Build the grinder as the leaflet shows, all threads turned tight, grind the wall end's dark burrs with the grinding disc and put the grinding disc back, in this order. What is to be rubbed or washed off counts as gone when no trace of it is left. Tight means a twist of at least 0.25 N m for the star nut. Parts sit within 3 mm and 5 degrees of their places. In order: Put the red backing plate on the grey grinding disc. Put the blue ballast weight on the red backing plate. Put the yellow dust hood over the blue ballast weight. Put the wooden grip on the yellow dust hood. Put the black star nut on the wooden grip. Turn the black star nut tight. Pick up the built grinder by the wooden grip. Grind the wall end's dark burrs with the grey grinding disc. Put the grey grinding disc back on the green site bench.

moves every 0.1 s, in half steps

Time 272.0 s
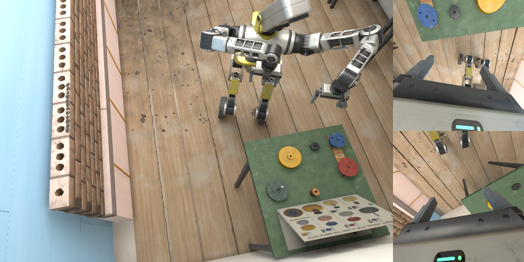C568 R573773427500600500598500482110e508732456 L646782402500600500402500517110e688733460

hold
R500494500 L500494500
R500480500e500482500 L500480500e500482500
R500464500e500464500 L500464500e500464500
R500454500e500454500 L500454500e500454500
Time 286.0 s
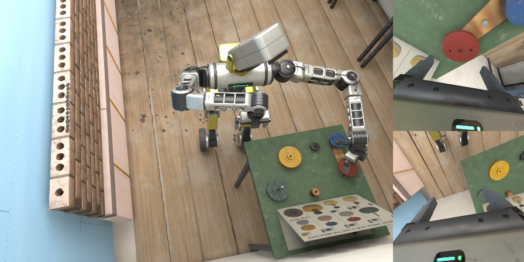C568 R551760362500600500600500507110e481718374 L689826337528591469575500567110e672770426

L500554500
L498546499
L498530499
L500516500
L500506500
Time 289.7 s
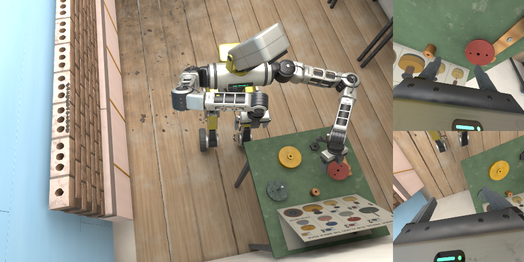C568 R551760362500600500600500507110e481718374 L657819333518591462590500543080e671769422

L500500500500500500530
hold
hold
L500496500
L500488500
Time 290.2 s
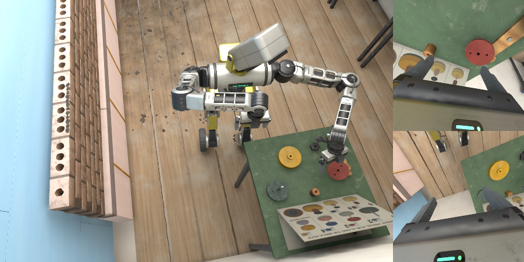C568 R551760362500600500600500507110e481718374 L657819333518591462590500543110e671769422

L500476500
L500464500
L500464500
L500472500
L500486500
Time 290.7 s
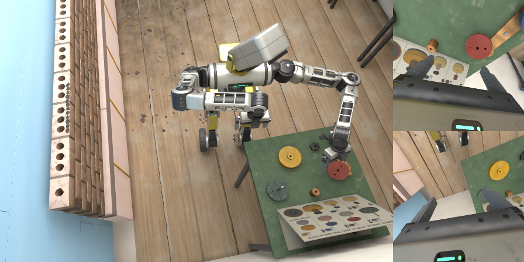C568 R551760362500600500600500507110e481718374 L658811333518591462590500543110e671767422

L500494500
hold
hold
hold
L500502500502510501500
L500504500505522502500
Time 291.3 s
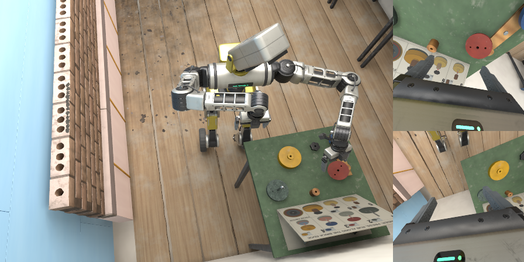C568 R551760362500600500600500507110e481718374 L657810333517591462592500540110e671767422

L503508499510540502500
L503512499514556504500
L507518499516566503500
L512524499517570501500
L517530501519570497500
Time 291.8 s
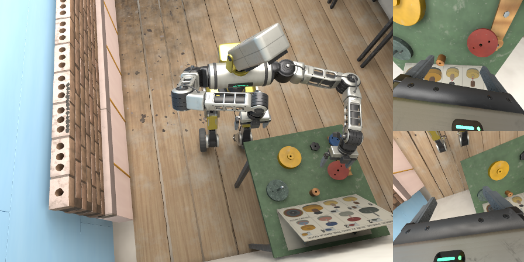C568 R551760362500600500600500507110e481718374 L659814333497595470599500490110e671768420

L522530501518570495500
L523530502517572492500
L524532500515572491500
L524530500514570489500
L523526502512570488500e487496466
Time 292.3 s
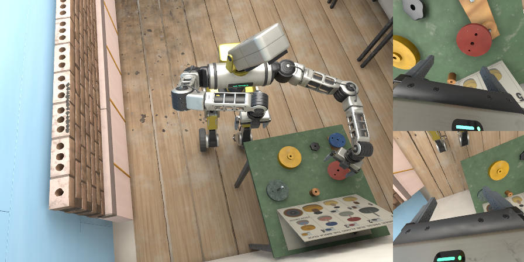C568 R551760362500600500600500507110e481718374 L665823333491599490572500431110e668770410

L520518500506566485500e491494476
L516512498501558483500
L510508498498540486500
L505504498495524491500
L503502499495510496500
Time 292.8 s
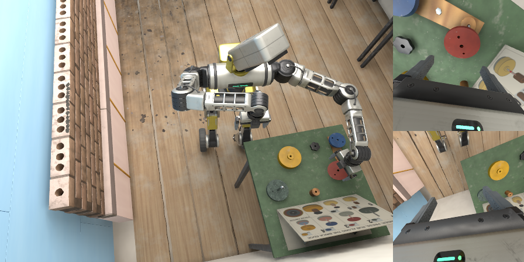C568 R551760362500600500600500507110e481718374 L669826333500600494534495406110e667770408

hold
hold
L500500500500500500500
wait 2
L504510502
L507520503
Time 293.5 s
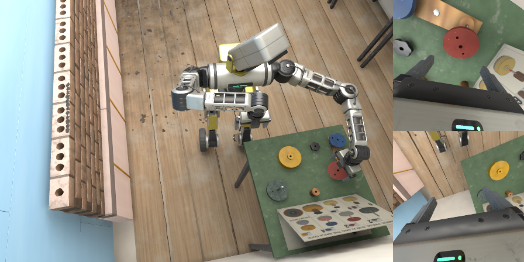C568 R551760362500600500600500507110e481718374 L669827333500600493533493406110e667770409

L515536505
L522548505
L524550506
L520542504
L513528501
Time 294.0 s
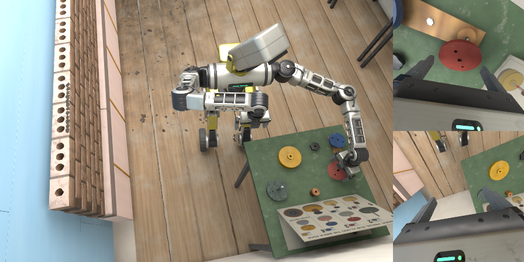C568 R551760362500600500600500507110e481718374 L674838334500600493533494406110e667773409

L506516501501500498500
L503506499
L502502501
hold
L500500500500500500460
